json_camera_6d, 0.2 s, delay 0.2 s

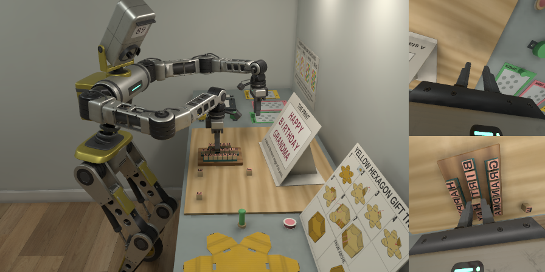R 52 33 1600, 3 90 43, 0 43 -90, 19. L 243 -112 1819, 3 90 43, -12 -42 90, 28. Base. Camera 790, -3 -90 -43
{"right": {"position": [0.052, 0.033, 1.600], "rotation": [1.000, -0.023, -0.011, 0.000, 0.432, -0.902], "gripper": 0.019}, "left": {"position": [0.243, -0.112, 1.819], "rotation": [-0.993, 0.077, -0.094, -0.118, -0.422, 0.899], "gripper": 0.028}, "base": [0.000, 0.000, 0.000]}

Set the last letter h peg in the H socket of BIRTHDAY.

{"right": {"position": [0.054, 0.053, 1.610], "rotation": [0.999, -0.015, -0.037, -0.027, 0.431, -0.902], "gripper": 0.014}, "left": {"position": [0.243, -0.112, 1.819], "rotation": [-0.993, 0.077, -0.094, -0.118, -0.422, 0.899], "gripper": 0.028}, "base": [0.000, 0.000, 0.000]}
